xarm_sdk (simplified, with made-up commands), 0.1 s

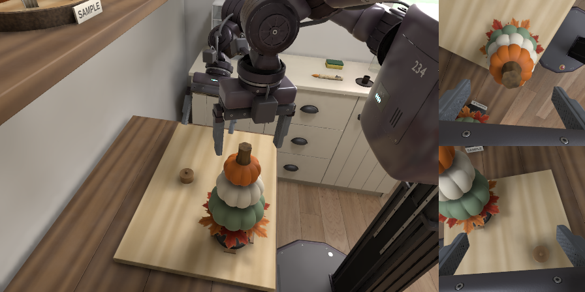R 512 -39 250, 10 64 -77, 99 -15 0, 110. L 415 125 339, 0 0 -100, -94 -33 0, 102. Camera 445 497 649, 5 -75 -66, -99 -11 5
right.set_servo_cartesian([511.6, -39.4, 250.4, -179.9, -40.0, 81.1])
right.set_gripper_position(850)
left.set_servo_cartesian([415.4, 125.1, 339.5, 180.0, -0.2, -70.9])
left.set_gripper_position(790)

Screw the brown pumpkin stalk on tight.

right.set_servo_cartesian([511.3, -39.2, 250.6, -180.0, -40.0, 81.1])
left.set_servo_cartesian([396.2, 159.0, 348.1, 180.0, -0.2, -70.9])
left.set_gripper_position(850)
